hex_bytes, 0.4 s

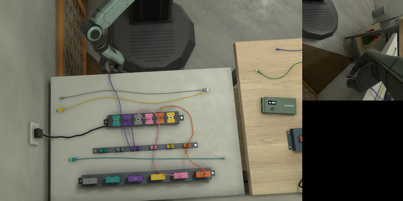R -189 1473 427, -27 76 -59, 91 40 11, 5, tips 20 39 148, 21 74 150, 8 52 89, -13 48 80. Base. Camera 2269, 0 98 20, 100 0 0

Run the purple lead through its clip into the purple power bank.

800800800800800800FF08028388008107C6802800800800800800800800800800
